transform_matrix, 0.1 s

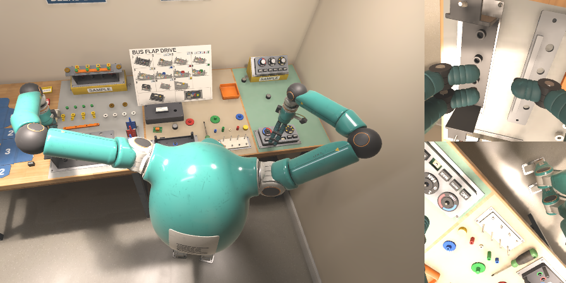R 291 -301 245, 0 0 -100, -93 36 0, 126, tips 0 -75 146, 12 74 147, -12 74 147. L 161 664 159, -10 -6 -99, 90 42 -12, 27, tips 0 23 130, 12 -21 131, -12 -21 131. Base. Camera -468 -15 1217, 55 0 -83, 12 -99 8
right matrix: -0.362 -0.932 -0.002 0.291 -0.932 0.362 -0.002 -0.301 0.003 0.001 -1.000 0.245; gripper: 0.126; thumb: 0.000 -0.075 0.146; index: 0.012 0.074 0.147; middle: -0.012 0.074 0.147
left matrix: -0.422 0.900 -0.105 0.161 0.906 0.418 -0.060 0.664 -0.011 -0.121 -0.993 0.159; gripper: 0.027; thumb: 0.000 0.023 0.130; index: 0.012 -0.021 0.131; middle: -0.012 -0.021 0.131
base: 0.000 0.000 0.000

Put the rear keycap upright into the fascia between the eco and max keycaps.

right matrix: -0.362 -0.932 -0.003 0.290 -0.932 0.362 -0.003 -0.301 0.004 0.002 -1.000 0.245
left matrix: -0.402 0.909 -0.108 0.133 0.916 0.399 -0.051 0.707 -0.003 -0.119 -0.993 0.142; middle: -0.012 -0.021 0.130
